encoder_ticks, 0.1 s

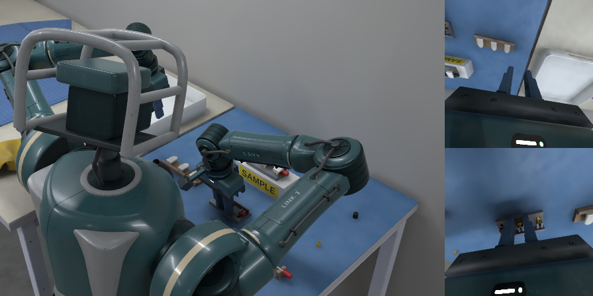R joints 107 6 -103 110 -88 76 -76, 351 48 24, 18 1 -98, 2 100 1, 18. L joints 145 74 -122 123 106 -93 46, 369 320 158, 18 0 -98, 1 100 0, 24. Torso joints 247. Base. Camera -354 -643 903, 57 57 -58, 71 -70 2
3263,2115,875,3302,1045,2910,1189,18,3698,2888,662,3445,3251,985,2567,24,247,0,0,2048

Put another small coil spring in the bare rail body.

3266,2115,878,3302,1048,2912,1187,20,3698,2888,662,3445,3251,985,2567,24,247,0,0,2048
